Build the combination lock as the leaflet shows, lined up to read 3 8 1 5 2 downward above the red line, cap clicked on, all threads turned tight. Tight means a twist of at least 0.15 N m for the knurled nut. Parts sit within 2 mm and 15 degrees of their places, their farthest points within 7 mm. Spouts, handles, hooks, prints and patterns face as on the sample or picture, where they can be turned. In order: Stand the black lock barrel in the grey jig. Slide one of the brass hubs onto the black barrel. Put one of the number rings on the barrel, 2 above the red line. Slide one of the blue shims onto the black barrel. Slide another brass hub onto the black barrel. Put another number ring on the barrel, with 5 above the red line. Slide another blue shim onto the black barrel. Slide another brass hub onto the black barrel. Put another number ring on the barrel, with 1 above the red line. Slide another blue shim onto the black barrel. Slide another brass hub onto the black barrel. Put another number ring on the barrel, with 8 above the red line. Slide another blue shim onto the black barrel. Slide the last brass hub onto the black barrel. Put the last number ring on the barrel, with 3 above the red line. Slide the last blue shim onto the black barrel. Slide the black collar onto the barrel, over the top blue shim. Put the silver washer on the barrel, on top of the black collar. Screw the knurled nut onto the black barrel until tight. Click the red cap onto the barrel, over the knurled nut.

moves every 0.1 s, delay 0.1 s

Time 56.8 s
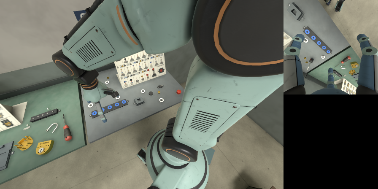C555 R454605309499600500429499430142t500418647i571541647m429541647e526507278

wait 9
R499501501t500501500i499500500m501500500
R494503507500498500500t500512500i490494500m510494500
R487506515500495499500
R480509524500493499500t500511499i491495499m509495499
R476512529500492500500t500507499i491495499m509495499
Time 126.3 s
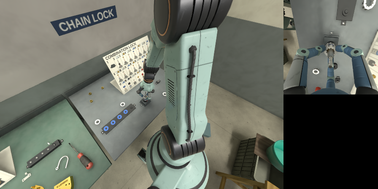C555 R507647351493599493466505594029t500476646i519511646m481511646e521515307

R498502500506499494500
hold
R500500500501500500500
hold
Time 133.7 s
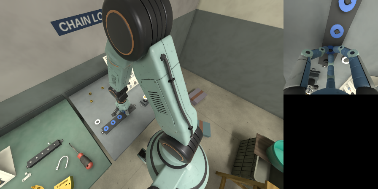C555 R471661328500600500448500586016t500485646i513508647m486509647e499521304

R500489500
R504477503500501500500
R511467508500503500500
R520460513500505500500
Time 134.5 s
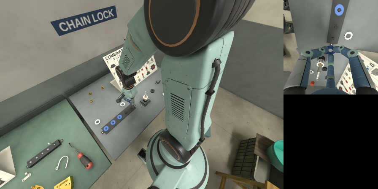C555 R484636337499600500459499591016t500485646i513508647m486509647e517510291

R538469525500508499500
R537476524500508499500
R532485521500507499500
R526492518500505499500
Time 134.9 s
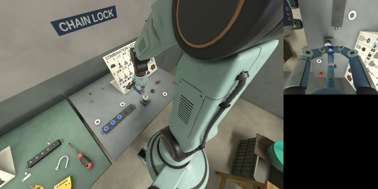C555 R502623347499600500471500596016t500485646i513508647m486509647e525507284

R519496512500503499500
R511498507
R504500502
hold
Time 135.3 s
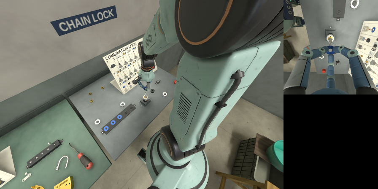C555 R507622351499600500473500596016t500485646i513508647m486509647e526508285

hold
hold
hold
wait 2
R500506500
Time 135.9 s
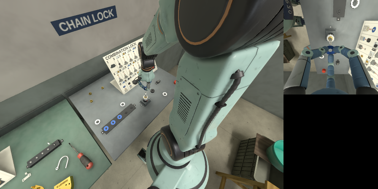C555 R507622351500600500473500596016t500485646i513508647m486509647e526508285

R500513500500499500500
R500521500
R500524500
R500525500
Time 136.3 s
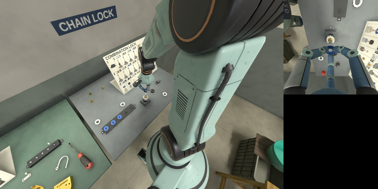C555 R507631351500600500473500596016t500485646i513508647m486509647e524509291

R500521500
R500516500
R500511499
R500506499
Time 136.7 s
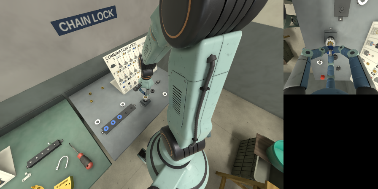C555 R507638351500600500473500596016t500485646i513508647m486509647e522511296

R500502500
hold
hold
R500505500
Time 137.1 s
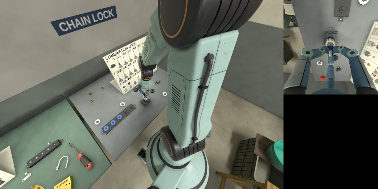C555 R507638351500600500473500596016t500485646i513508647m486509647e522511297

R500511500
R500515500
R500515500
R500512499
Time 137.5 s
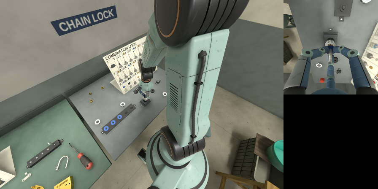C555 R507644351500600500473500596016t500485646i513508647m486509647e520513301

R500509499
R500505500
hold
hold
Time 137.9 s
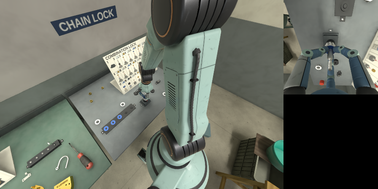C555 R507647351500600500473500596016t500485646i513508647m486509647e520514303

hold
Rt500509496i487492493m513492493
Rt500504498i493496496m507495496
Rt500497500i501500499m500500499
Rt500495500i505502500m496502500
Rt500494500i505503500
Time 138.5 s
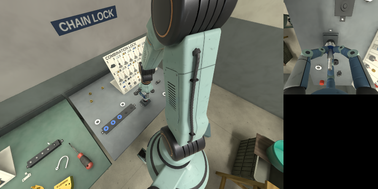C555 R507647351500600500473500596017t500484646i514508646m485508646e520514303

Rm496502500
Rt500499500m498501500
hold
hold
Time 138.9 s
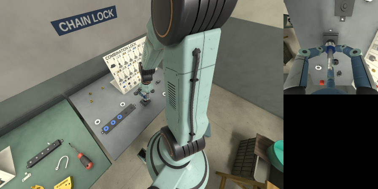C555 R507647351500600500473500596026t500479646i518511646m481511646e520514303

hold
R500491500t500497500i502501500m498501500
R500481500
R500469500
R499461500
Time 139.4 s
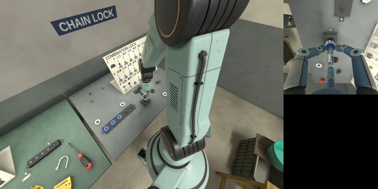C555 R507641351500600500473500596030t500477646i520511646m480511647e521512300

R496463501
R491471501500499499500
R478487501500498499500
R463500500500497500500
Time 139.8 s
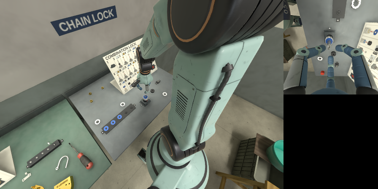C555 R504627351500600501472500596031t500476646i520512647m480512647e524509289

R452509501499496500500
R446513502500496501500
R444515503500496501500
R443516503500496501500
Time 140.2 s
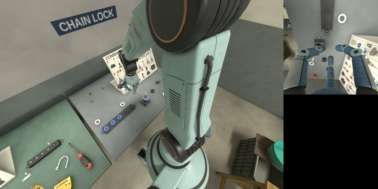C555 R483630351501600500466500594031t500476646i520512647m480512647e518511295

R443518506500495501500
R446518509500495501500
R447519511500495501500
R447519515500495501500
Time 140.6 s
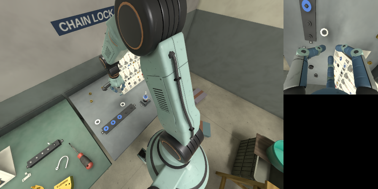C555 R455639355501600500459501591031t500476646i520512647m480512647e500522307

R451519519500496501500
R454520523500495501500
R460520526501495501500
R464519528501496501500
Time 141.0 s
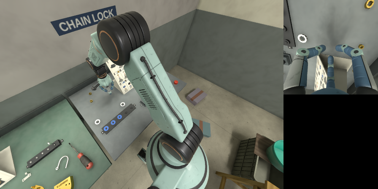C555 R435647365501600499453501588031t500476646i520512647m480512647e487536317

R466519532500496501500
R468519534500496501500
R473519532501497501500
R478516528501498501500
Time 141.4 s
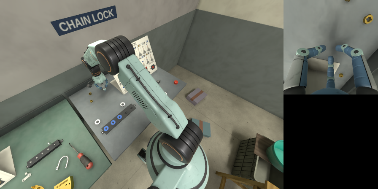C555 R421654378501600499448501585031t500476646i520512647m480512647e477554326

R484511521501498501500
R490507514
R496503507
R499501502
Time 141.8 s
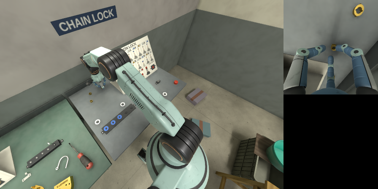C555 R416658385500600500446500584031t500476646i520512647m480512647e474563329

hold
hold
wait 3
R496506502
R493512504500501500500
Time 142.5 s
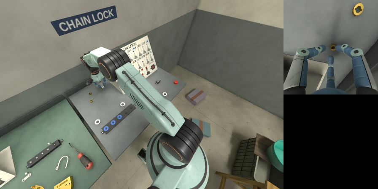C555 R416658385500600500446500584031t500476646i520512647m480512647e474563329

R495514503
R498512501
hold
R500502500
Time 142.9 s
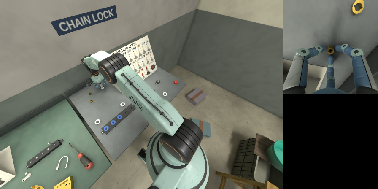C555 R414663386500600500447500585031t500476646i520512647m480512647e473569331

hold
hold
Rt500504500i496498500m504498500
hold
Rt500504500m504498500
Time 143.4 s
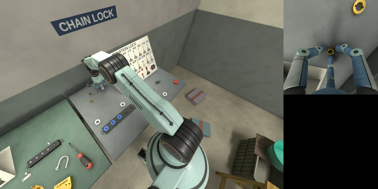C555 R414663386500600500447500585026t500479646i518510646m482510647e472569331

Rt500504500i496498500m504498500
Rt500504500i496498500m504498500
Rt500504500m504498500
Rt500502500i496498500m504497500
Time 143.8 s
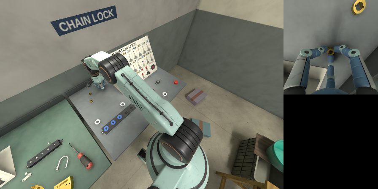C555 R414663386500600500447500585018t500483647i515508647m486508647e472569331

Rt500502499i496498498m504498498
Rt500507497i491495495m509495495
Rt500511494i486492491m514492491
Rt500512494
hold
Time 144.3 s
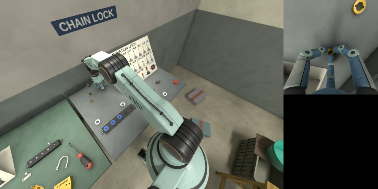C555 R414663386500600500447500585015t500484646i513507645m487508646e472569331

R499500500t500510495m513492492
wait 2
R500491500
R502481498
R508473489500504500500
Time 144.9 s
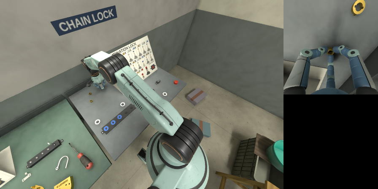C555 R414662386500600500447500585015t500484646i513507645m487508646e473569330

R516470479500508500500
R526470470500512500500
R533473466499515500500
R538476468499515500500
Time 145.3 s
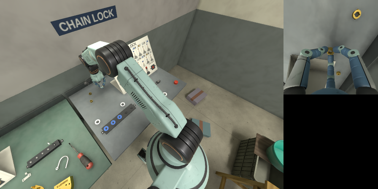C555 R423649376499600501459499591015t500484646i513507645m487508646e481545322

R542477471499514499500
R545479475499513499500
R547480480500513499500
R551481484500513499500
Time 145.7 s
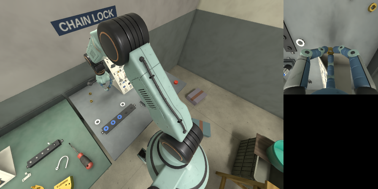C555 R442639363499600500479500598015t500484646i513507645m487508646e495527312

R554482487499512499500
R556483489499512499500
R556484490499512499500
R557485491499511499500t500511495i488492494m513491493
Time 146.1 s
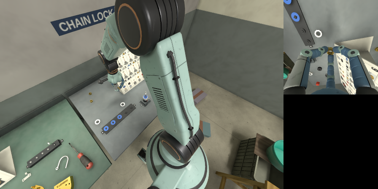C555 R465632357499600500498500600015t500484646i513507645m487508646e509516302

R558486491500511499500
R558488492500511499500
R555490493499511499500
R550492494499510499500
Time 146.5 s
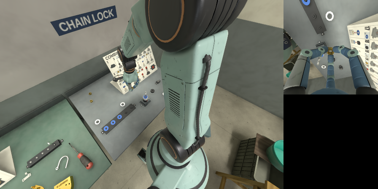C555 R490626353499600500514500599015t500484646i513507646m487508646e521510292

R540494495500507499500
R528496497500505499500
R518497498500504499500
R509499499
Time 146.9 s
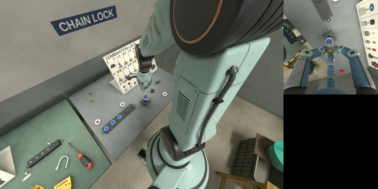C555 R505624351499600500525500597015t500484646i513507646m487507646e525508286

hold
R500500501
hold
hold
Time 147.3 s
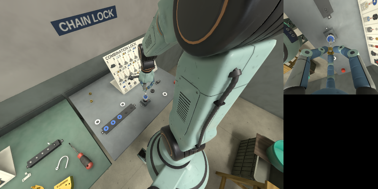C555 R507624351500600500526500597015t500484646i513507646m487507646e525508286

hold
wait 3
R500505500
R501512500500501500500
R501519500
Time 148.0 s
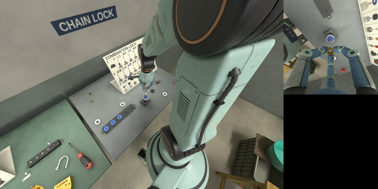C555 R507625351500600500526500597015t500484646i513507646m487507646e525508288

R500523500500501500500
R500522499
R500520500
R500515500
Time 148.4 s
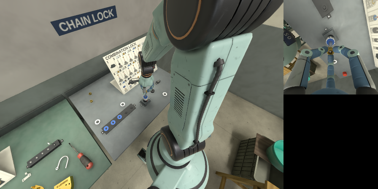C555 R507635351500600500527500596015t500484646i513507646m487507646e523510294

R500511499
hold
R500501500
hold
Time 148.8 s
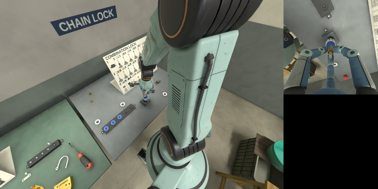C555 R507639351500600500527500596015t500484646i513507646m487508646e522511296

hold
R500505500
R500511500
R500514500
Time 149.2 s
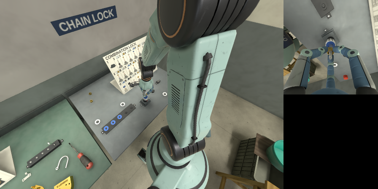C555 R507640351500600500527500596015t500484646i513507646m487508646e522511297

R500514500
R500511499
R500508499
R500504500
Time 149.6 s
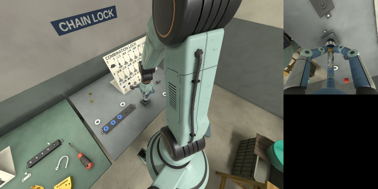C555 R507646351500600500527500596015t500484646i513507646m487508646e520513302

hold
hold
Ri487493493m512490493
Rt500508496i490494494m509493494
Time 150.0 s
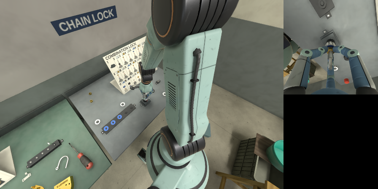C555 R507646351500600500527500596015t500484646i513507646m487507646e520513303

Rt500503499i497498499m503498499
Rt500499500i501500500m500501500
Rt500497500i503501500m498502500
Rt500497500i503502500m497502500
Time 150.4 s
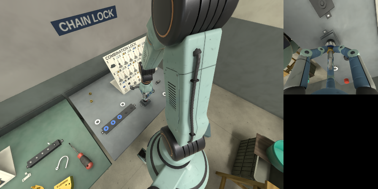C555 R507646351500600500527500596019t500482646i515508646m485508647e520513303

hold
Ri503502500m498501500
Rt500499500m498501500
hold
Rm499501500
hold
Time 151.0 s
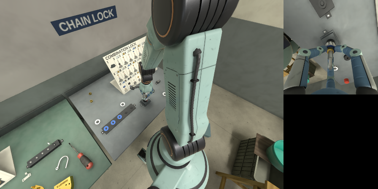C555 R507646351500600500527500596026t500479646i518510646m482510647e520513303

hold
R500492500t500490500i509505500m492505500
R500481500
R500469500m493504500
R499461500
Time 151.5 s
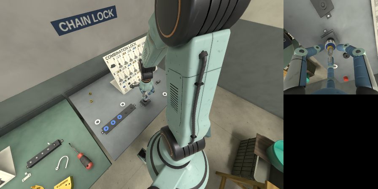C555 R507638351500600500527500596043t500470646i526515646m475515647e522511296

R497461500
R493469501
R480482501
R467496499499499500500
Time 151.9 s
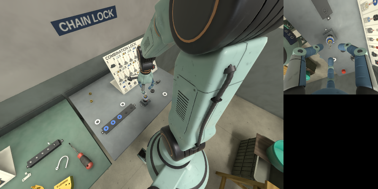C555 R505625351500600500527500596046t500469646i527515646m474515647e524508288

R458512496499500500500
R455526494500501501500
R458535492500502501500
R461539490500502501500
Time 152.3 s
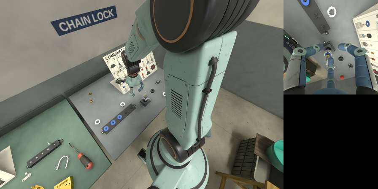C555 R485634348501600500528500596046t500469646i527515646m474515647e516512296

R462541490500502501500
R464541490500503501500
R470536491
R477529492501501501500
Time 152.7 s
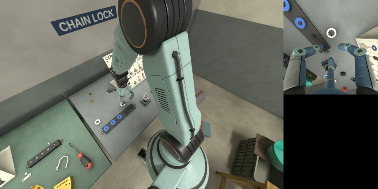C555 R471649345501600499531501595046t500469646i527515646m474515647e506518304

R483521494501501501500
R489513496500501501500
R496506499
hold
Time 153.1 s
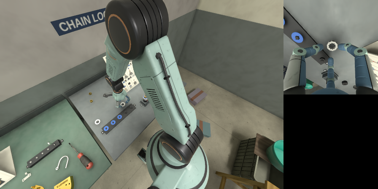C555 R464657343500600500533500595046t500469646i527515646m474515647e498523308

R500500500
hold
hold
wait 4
R499507502
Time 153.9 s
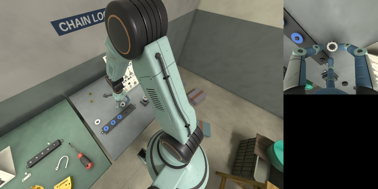C555 R464657343500600500533500595046t500469646i527515646m474515647e498524309

R498514504
R498515504
R500512502
R500507500
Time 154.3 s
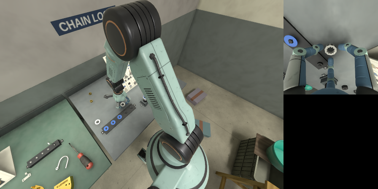C555 R463663344500600500533500595046t500469646i527515646m474515647e495527312

hold
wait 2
Rt500504500i496498500m504497500
hold
Rt500504500m504497500
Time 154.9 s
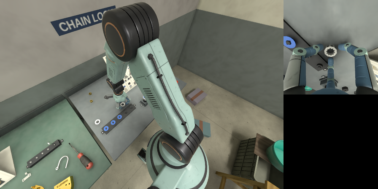C555 R463664344500600500533500595042t500471646i526515646m475514647e494528312

Rt500504500i496498500m505498500
Rt500504500i496498500m505498500
Rt500504500m505498500
Rt500501500i499500500m501499499
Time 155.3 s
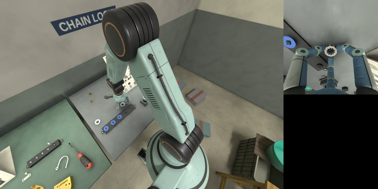C555 R463664344500600500533500595033t500475646i522513647m480512647e494528312

Rt500505498i492495497m508495496
Rt500511495i485491493m515491492
Rt500515494i481489490m519489490
Rt500514494
